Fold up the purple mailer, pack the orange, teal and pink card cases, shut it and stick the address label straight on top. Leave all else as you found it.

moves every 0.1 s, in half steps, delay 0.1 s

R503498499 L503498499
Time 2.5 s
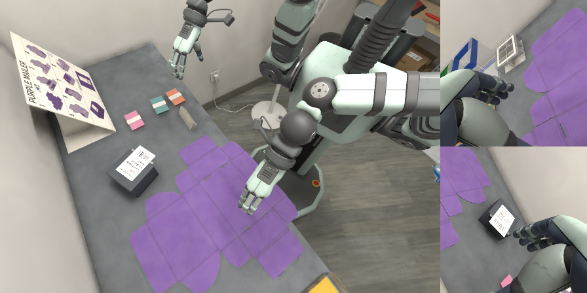C560 R478608384500600500439500421081t513490603i518589604m503590605r489590602e544548377 L522629293500600500561500580080t513510603i518411604m503411605r489410602e601558307

R503494499 L502494501
R503484502e498486499 L503486502e498486499
R503470502e498470499 L503472502e498472499
R504458500e498460499 L504458500e498460499
R504450500e502458501 L503448499e502456501
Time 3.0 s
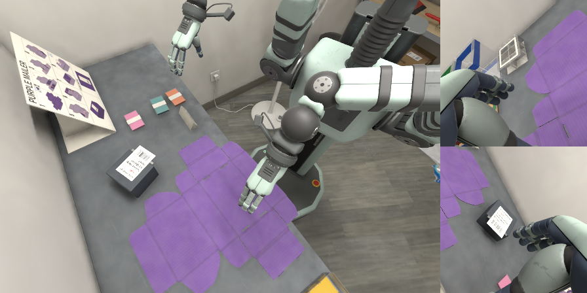C560 R478603384500600500439500421081t513490603i518589604m503590605r489590602e544545377 L522625293500600500561500579080t513510603i518411604m503411605r489410602e601555307

R503446499e503456502 L503446499e502456501
R503452499e500458500 L503452499e500458500
R503458502e498460499 L502458501e498460499
R503460502e498460499 L502460501e498460499
R503458499e498460499 L503460502e498460499
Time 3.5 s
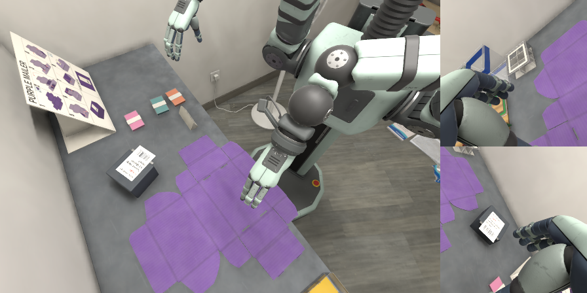C560 R478591384500600500439500421081t513490603i518589604m503590605r489590602e544533377 L522612293500600500561500579080t513510603i518411604m503411605r489410602e601544307

R503458499e498460499 L504458500e498460499
R504456500e498460499 L504456500e500460500
R503458502e498460499 L503458499e498460499
R503458502e498460499 L503460499e498460499
R503460499e498460499 L502460501e498460499
